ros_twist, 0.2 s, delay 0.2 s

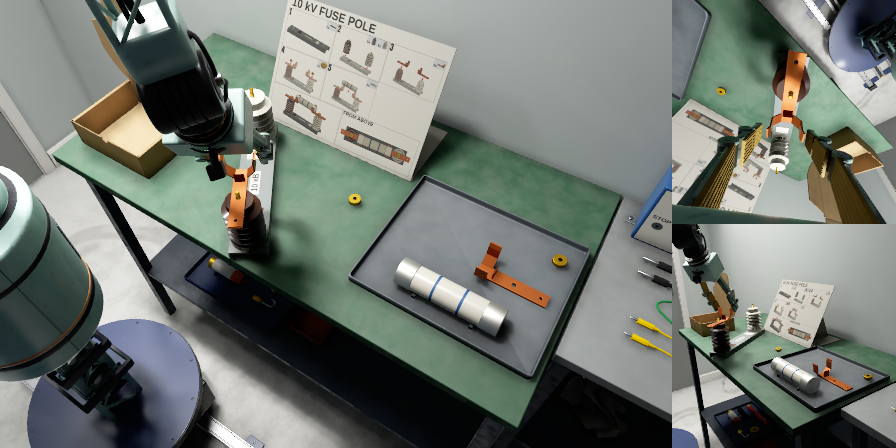R 402 -312 210, 43 30 -85, -56 83 0, 85. Base. Camera -73 -871 918, 49 35 -80, 55 -83 -3

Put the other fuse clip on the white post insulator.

twist: {linear: {x: 0.040, y: -0.176, z: 0.042}, angular: {x: -0.56, y: -0.04, z: 0.27}}
gripper: {position: 0.085}
cmd_vel: {linear: {x: 0.000, y: 0.000}, angular: {z: 0.00}}
